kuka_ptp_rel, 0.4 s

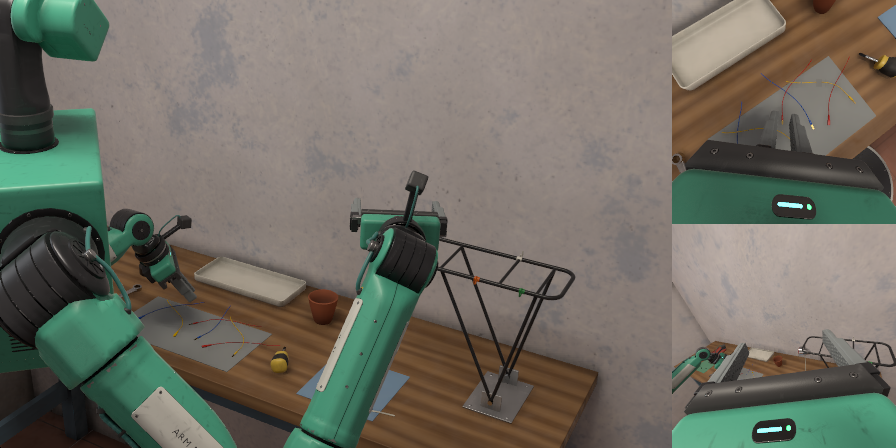R joints 38 24 -15 115 -92 63 -24, 580 -73 1254, 29 95 -7, 96 -29 -1, 110. L joints -29 1 41 133 32 -79 -29, 311 465 846, 53 7 -84, 1 -100 -7, 18. Torso joints 712. Camera 142 -1233 1796, 26 87 -42, 96 -27 3

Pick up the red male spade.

R: PTP_REL {A1 0.17, A2 0.01, A3 0.01, A4 0.01, A5 0.00, A6 0.05, A7 0.17}
L: PTP_REL {A1 -0.12, A2 -2.97, A3 -0.24, A4 -0.12, A5 -1.90, A6 -0.88, A7 3.58}
SET_torso({t1 -1.3})
